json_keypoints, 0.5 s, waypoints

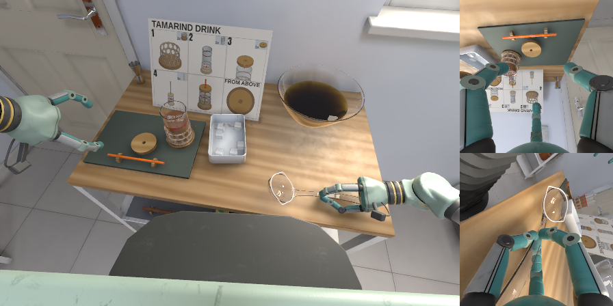R 367 -258 26, 8 91 -40, 88 12 46, 0, tips 0 -5 145, 11 6 145, -5 3 145. L 417 368 231, 53 -14 -84, -23 93 -30, 100, tips 0 58 147, 50 -29 147, -50 -29 147. Base. Head 3 56. Camera 95 4 629, 56 3 -83, 5 -100 0
{"right": {"points": [357.5, -366.9, 74.0, 358.7, -258.8, 21.2, 376.3, -256.3, 30.3], "thumb": [0.0, -5.3, 144.9], "index": [11.1, 6.2, 144.8], "middle": [-4.9, 2.8, 145.0]}, "left": {"points": [353.3, 384.8, 331.0, 403.2, 423.6, 212.6, 430.6, 312.5, 248.6], "thumb": [0.0, 58.1, 146.8], "index": [50.0, -29.1, 146.9], "middle": [-50.3, -29.1, 146.9]}, "base": [0.0, 0.0, 0.000], "head": [0.049, 0.972]}

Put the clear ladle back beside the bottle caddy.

{"right": {"points": [357.3, -367.4, 72.3, 338.3, -261.1, 10.4, 396.5, -253.5, 40.7], "thumb": [0.0, -29.5, 146.7], "index": [26.8, 15.5, 146.8], "middle": [-26.6, 15.2, 146.5]}, "left": {"points": [352.9, 385.2, 331.0, 402.9, 424.1, 212.8, 430.8, 313.2, 249.0], "thumb": [0.0, 58.2, 146.8], "index": [49.8, -28.7, 146.8], "middle": [-50.7, -29.0, 146.6]}, "base": [0.1, -0.1, 0.000]}
